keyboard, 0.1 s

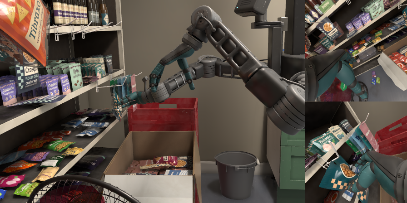R -172 338 1606, -94 33 -3, -1 7 100, 62, tips 15 8 124, 21 85 126, 4 86 125, -13 85 122. L 56 178 1043, 0 100 0, 100 0 -8, 96, tips 15 12 123, 21 -106 124, 4 -106 125, -13 -107 122. Base. Camera 1159, -1 21 98, 100 5 0

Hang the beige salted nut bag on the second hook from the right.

-
